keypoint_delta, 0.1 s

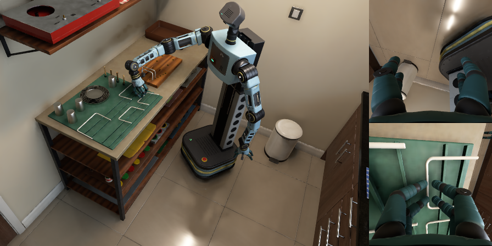R -172 1253 1457, 31 94 -15, 83 -34 -44, 7, tips 19 -13 130, 19 10 129, -19 10 129, -19 -10 129. L 625 1681 1317, 25 95 19, -94 19 27, 112, tips 19 66 131, 19 -66 131, -19 -66 131, -19 66 131. Base. Camera 2128, 7 72 69, 100 -10 0

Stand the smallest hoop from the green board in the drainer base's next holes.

R507506496494502502504498497t500498501i500505502m500505502r500495502 L500500500 B500500500
